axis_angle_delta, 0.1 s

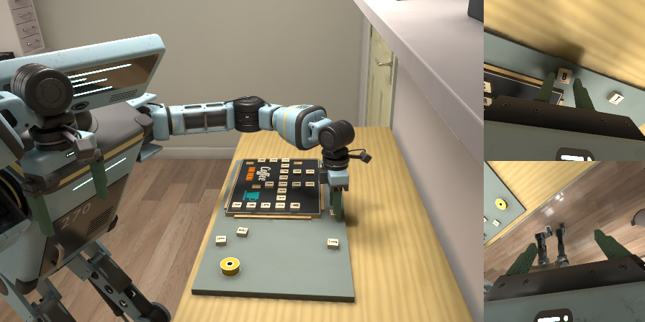R 367 -227 1136, 0 0 -100, 0 -100 0, 110. L 633 374 853, 1 -1 -100, 46 -89 2, 36. Base. Camera 929 -628 1505, -45 78 -44, 88 47 -7

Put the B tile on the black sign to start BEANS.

right position: 0.0 0.0 0.0
left position: -0.1 0.1 -1.2
base: 0.0 0.0 0.0
